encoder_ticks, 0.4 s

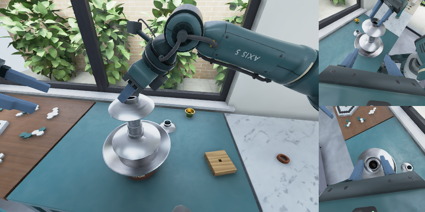R joints 100 13 -75 98 -87 66 13, 413 140 342, 17 63 -75, 97 -25 1, 48. L joints 19 65 36 121 -59 102 -16, 318 312 374, 36 -69 -63, -89 -46 0, 76. Torso joints 421. Base. Head 8 36. Camera 116 13 524, 80 12 -59, 14 -99 0
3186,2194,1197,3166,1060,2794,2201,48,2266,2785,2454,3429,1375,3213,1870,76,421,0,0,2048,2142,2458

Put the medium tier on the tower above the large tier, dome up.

3141,2208,1161,3205,1006,2754,2218,38,2266,2785,2455,3429,1375,3214,1870,76,421,0,0,2048,2142,2458
